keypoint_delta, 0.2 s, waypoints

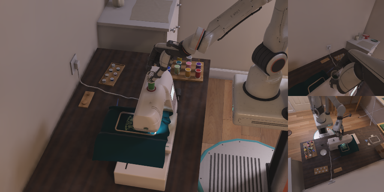R 27 988 1289, -46 87 -18, -38 -1 92, 18, tips 21 39 176, 21 93 178, 10 64 91, -14 60 81, -31 58 74. Base. Camera 2060, 0 65 76, 100 0 0

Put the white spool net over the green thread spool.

R501516500494500514505500487t501506499i501494498m500499500r500500499l501500500 B500500500
